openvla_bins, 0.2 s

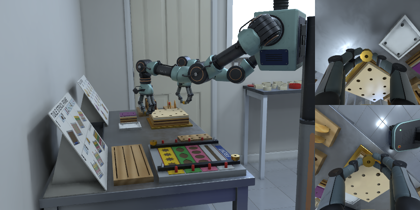R 162 -25 1832, 3 98 19, 77 10 -63, 21, tips 0 -19 145, 12 19 147, -12 19 147. L -57 33 1587, 3 98 19, -68 -12 72, 20, tips 0 19 145, 12 -19 147, -12 -19 146. Base. Camera 450, -3 -98 -20

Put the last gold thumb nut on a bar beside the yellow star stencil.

128 128 128 128 128 128 13 128 128 128 128 128 128 128 128 128 128 128 128 128 128 128 11 128 128 128 128 128 128 128 128 128 103 159 128
